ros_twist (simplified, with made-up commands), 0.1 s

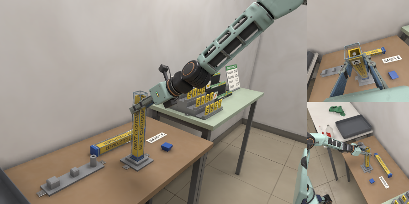R 642 106 238, 79 -6 -61, -7 -100 0, 37. Base. Camera 153 728 535, 53 -78 -32, -81 -58 7

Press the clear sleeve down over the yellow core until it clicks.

twist: {linear: {x: 0.000, y: 0.001, z: 0.010}, angular: {x: 0.00, y: 0.00, z: 0.00}}
gripper: {position: 0.028}
cmd_vel: {linear: {x: 0.000, y: 0.000}, angular: {z: 0.00}}
